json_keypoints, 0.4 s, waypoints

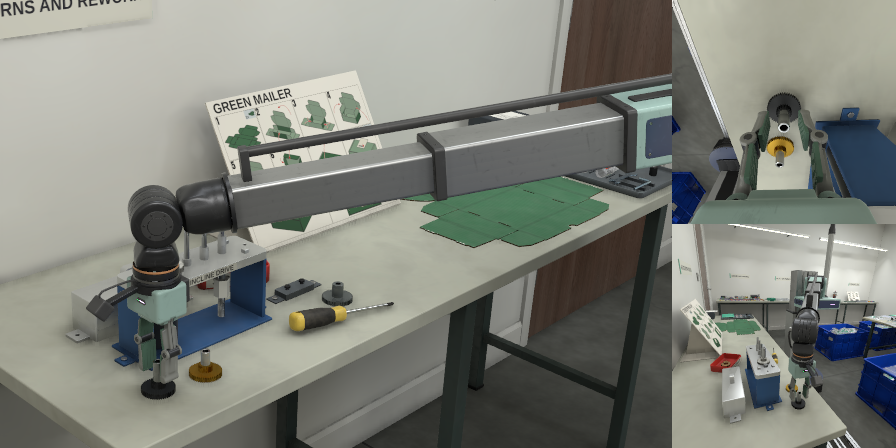R 872 -530 822, 0 1 -100, 0 -100 -1, 36. Camera 1678 520 1581, -69 -62 -38, -68 73 5
{"arm": {"points": [871.8, -530.6, 942.4, 871.8, -501.6, 822.5, 871.7, -558.1, 822.2]}}

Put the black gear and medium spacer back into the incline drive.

{"arm": {"points": [871.8, -530.5, 925.1, 871.8, -501.6, 805.3, 871.7, -558.1, 805.0]}}
